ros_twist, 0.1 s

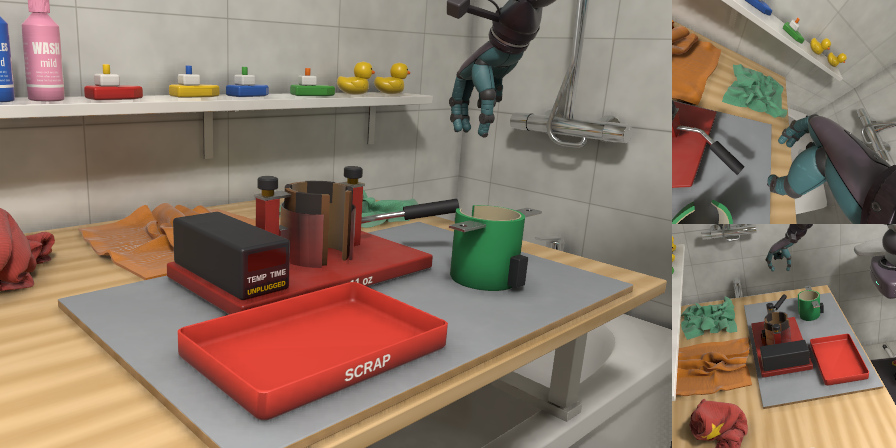R 565 33 221, -1 0 -100, 95 -33 -1, 51, tips 15 14 124, 24 78 125, 6 81 125, -10 40 67, -21 39 59. Camera -112 792 324, 78 -57 -26, -59 -81 4

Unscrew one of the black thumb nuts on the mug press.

twist: {linear: {x: 0.072, y: 0.221, z: -0.014}, angular: {x: -0.01, y: 0.00, z: -1.49}}
gripper: {position: 0.046}
thumb: {thumb_x: 0.000, thumb_y: 0.000, thumb_z: 0.000}
index: {index_x: 0.000, index_y: -0.017, index_z: 0.001}
middle: {middle_x: 0.000, middle_y: 0.000, middle_z: 0.000}
ring: {ring_x: 0.000, ring_y: 0.000, ring_z: 0.000}
little: {little_x: 0.000, little_y: 0.000, little_z: 0.000}
